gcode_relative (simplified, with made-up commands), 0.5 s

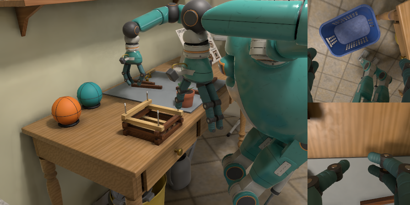R 547 -136 120, 1 0 -100, 88 -47 1, 29, tips 0 -23 145, 12 22 147, -12 23 147. L 310 424 219, 0 -1 -100, 56 -83 1, 126, tips 0 75 145, 12 -74 147, -12 -74 147. Base. Camera 359 1049 514, 8 -92 -39, -100 -7 -5

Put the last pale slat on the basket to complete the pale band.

T1 G91 G1 X-1.8 Y-146.3 Z-10.2 A-0.1 B0.2 C2.1 S29.0
